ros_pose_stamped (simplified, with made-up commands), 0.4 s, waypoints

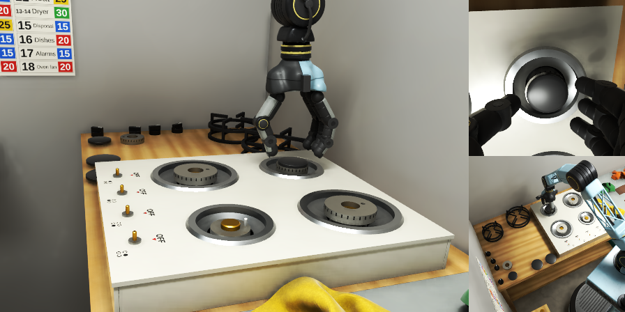R 778 -106 112, 4 -3 -100, 90 -43 5, 75, tips 0 -46 175, 30 44 178, 0 52 178, -30 44 177. Camera 110 -737 365, 60 74 -30, 78 -62 4
pose: {position: {x: 0.7777, y: -0.1057, z: 0.1120}, orientation: {x: 0.844, y: 0.536, z: 0.009, w: 0.025}}
gripper: {position: 0.0748}
thumb: {thumb_x: 0.0000, thumb_y: -0.0462, thumb_z: 0.1754}
index: {index_x: 0.0303, index_y: 0.0439, index_z: 0.1777}
middle: {middle_x: 0.0000, middle_y: 0.0519, middle_z: 0.1781}
ring: {ring_x: -0.0303, ring_y: 0.0444, ring_z: 0.1774}

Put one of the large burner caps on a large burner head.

pose: {position: {x: 0.7748, y: -0.0996, z: 0.1139}, orientation: {x: 0.843, y: 0.538, z: 0.008, w: 0.025}}
gripper: {position: 0.0788}
thumb: {thumb_x: 0.0000, thumb_y: -0.0516, thumb_z: 0.1759}
index: {index_x: 0.0303, index_y: 0.0495, index_z: 0.1780}
middle: {middle_x: 0.0000, middle_y: 0.0522, middle_z: 0.1782}
ring: {ring_x: -0.0303, ring_y: 0.0497, ring_z: 0.1782}
